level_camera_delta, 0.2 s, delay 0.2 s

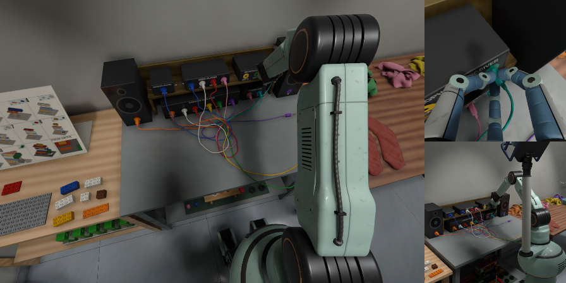R 274 555 738, 27 62 74, 72 37 -58, 6, tips 0 -7 144, 11 6 146, -12 6 145. Base. Head -15 58. Camera 714, 0 85 53, 100 0 0

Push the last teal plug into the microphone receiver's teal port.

R501504508500500500494t500511494i479489486m520490487 B500500500 E501500
